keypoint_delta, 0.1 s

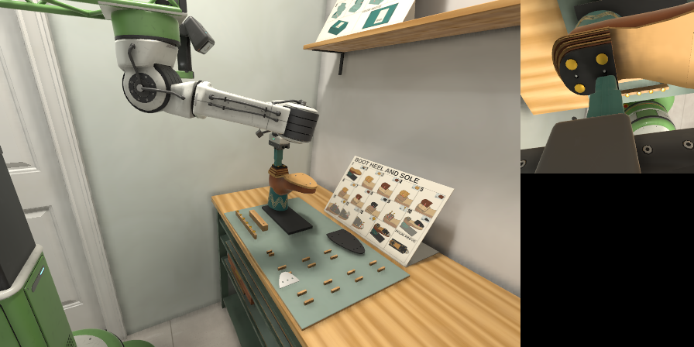R 83 312 983, 0 100 0, 44 0 -90, 0. Base. Camera 1365, 1 35 94, 100 -2 0

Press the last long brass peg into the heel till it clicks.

R500512500498501504502501496 B500500500
